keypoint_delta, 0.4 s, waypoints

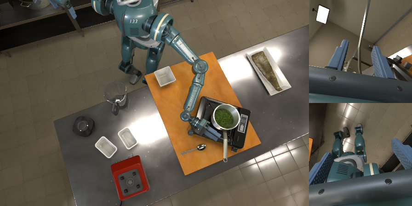R -454 837 736, 0 100 1, -86 0 51, 110. L 358 1117 129, 80 -11 -59, -5 97 -25, 44. Camera 1343, 1 96 28, 100 -1 0

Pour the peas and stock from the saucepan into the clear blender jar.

R500500500 L533497476500501499500500498
